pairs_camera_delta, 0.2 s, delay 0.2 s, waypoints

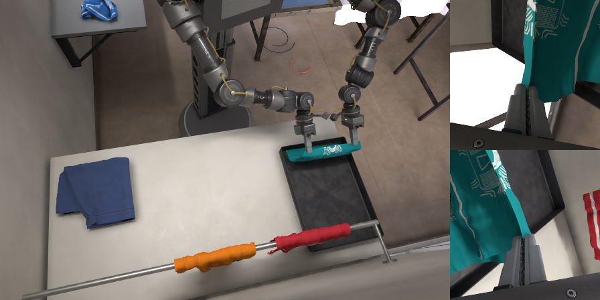R 352 -1 1232, 22 93 28, 4 28 -96, 2. L 555 -34 1261, 22 94 27, -4 -27 96, 2. Base. Camera 2089, 7 -40 -91

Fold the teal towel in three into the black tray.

R: position x=+4 y=+34 z=+13 rotation rx=-1.2 ry=+0.0 rz=-0.1 grip=+1 | L: position x=+4 y=+34 z=+13 rotation rx=-0.9 ry=+0.3 rz=+0.1 grip=-2 | base forward=+0 left=+0 turn_left=+0.0
